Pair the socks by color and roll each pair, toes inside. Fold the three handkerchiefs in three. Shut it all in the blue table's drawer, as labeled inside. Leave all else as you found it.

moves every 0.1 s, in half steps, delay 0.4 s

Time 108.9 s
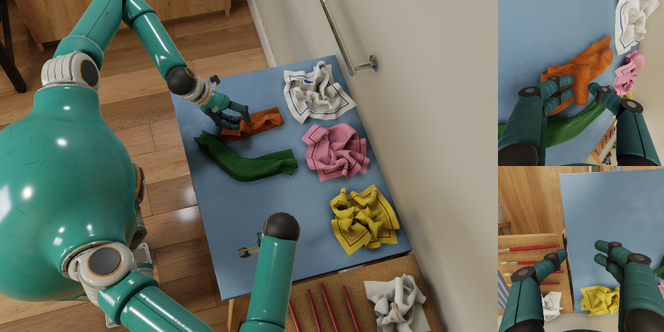C566 R528823332500600500474500596040t500471645i512528647m488528647e506753261 L509843436563577493577436491022t500520646i512481646m488481647e428792500

L505504498503500529500i500499501
L507502499503500529500
L505502498503500527500
L504504497503500524500m500499501
L504504500502500522500i500499500e533494486
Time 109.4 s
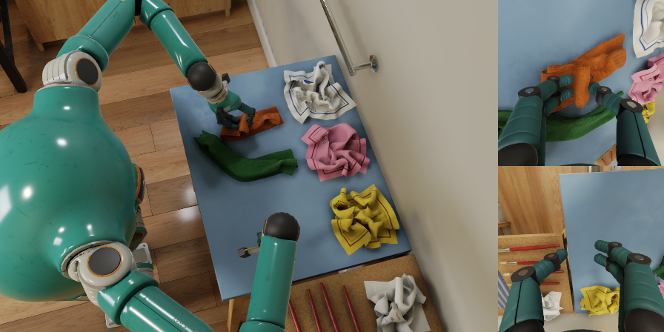C566 R528823332500600500474500596040t500471645i512528647m488528647e506753261 L510844436541591495590459490022t500520646i512480647m488481646e439791497

L504504500501500519500
L503504499502500517500
L502504501502500513500i500499500
L500502500501500507500
hold
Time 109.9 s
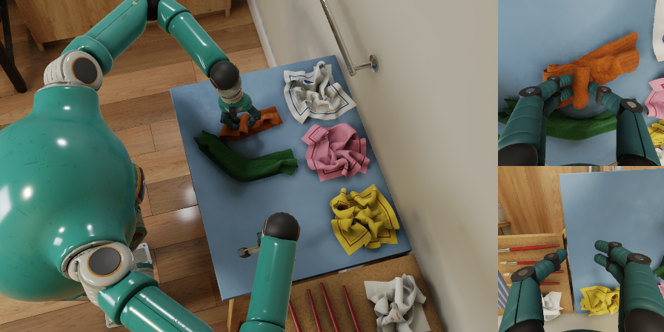C566 R528823332500600500474500596040t500471645i512528647m488528647e506753261 L511845436520598497597480489021t500520646i512481647m488481647e449790493

hold
Lt500499500i500499500m500500501
L503500499501500507500t500498500i500501500m500502500
L503500499502500517500t500494498i500504499m500505498
L504498500503500524500t500490496i500508498m500508497
L505498498503500529500t500490496i500508498m500508497
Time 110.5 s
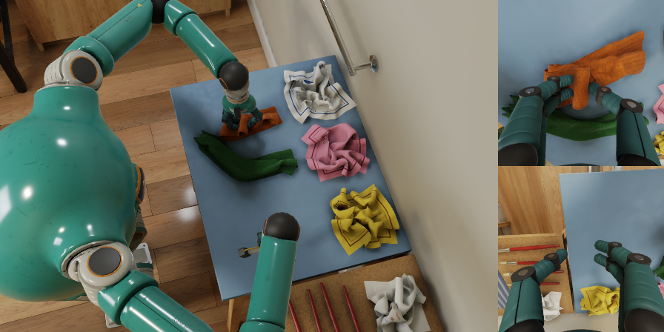C566 R528823332500600500474500596040t500471645i512528647m488528647e506753261 L511845436514599498598486488021t500520646i512481646m488481647e452790492

L507496495503500531500
L507496495503500531500t500496499i500504499m500504499
L509498496504500530500e546486466
L510498499503500527500t500498500i500502500m500502500e542476468
L510496499502500522500t500500501i500501500e533478473
